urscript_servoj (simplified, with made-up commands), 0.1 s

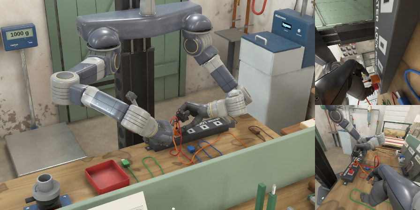R joints 42 93 -93 63 140 -97 -53, 452 -180 125, -52 3 -86, 5 100 0, 25, tips 15 19 124, 15 74 126, 7 43 74, -10 40 66, -22 39 59. L joints 30 45 -61 89 112 -101 -141, 341 -26 71, -4 -86 -51, 100 -1 -7, 19, tips 15 -23 124, 15 -71 126, 6 -44 72, -10 -41 62, -22 -40 57. Torso joints 469. Base. Camera 1516 -717 900, -78 40 -48, 46 89 0
right: servoj([0.7328, 1.6235, -1.6278, 1.1022, 2.4515, -1.6851, -0.9330])
right: rq_move(189)
right: set_thumb([0.015, 0.019, 0.124])
right: set_index([0.015, 0.074, 0.126])
right: set_middle([0.007, 0.043, 0.074])
right: set_ring([-0.010, 0.040, 0.066])
right: set_little([-0.022, 0.039, 0.059])
left: servoj([0.5165, 0.7846, -1.0657, 1.5528, 1.9521, -1.7607, -2.4562])
left: rq_move(205)
left: set_thumb([0.015, -0.023, 0.124])
left: set_index([0.015, -0.071, 0.126])
left: set_middle([0.006, -0.044, 0.072])
left: set_ring([-0.010, -0.041, 0.062])
left: set_little([-0.022, -0.040, 0.057])
set_torso([0.469])
set_base([0.000, 0.000, 0.0000])

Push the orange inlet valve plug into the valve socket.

right: servoj([0.7142, 1.6231, -1.6313, 1.1302, 2.4557, -1.6480, -0.9054])
right: set_thumb([0.015, 0.018, 0.125])
right: set_index([0.015, 0.074, 0.125])
right: set_middle([0.007, 0.043, 0.075])
right: set_little([-0.021, 0.039, 0.059])
left: servoj([0.5408, 0.8170, -1.0432, 1.5864, 1.9933, -1.7822, -2.4052])
left: rq_move(185)
left: set_thumb([0.015, -0.018, 0.125])
left: set_index([0.015, -0.075, 0.126])
left: set_middle([0.006, -0.044, 0.074])
left: set_ring([-0.010, -0.041, 0.064])
left: set_little([-0.021, -0.040, 0.059])
set_base([0.000, 0.000, 0.0001])
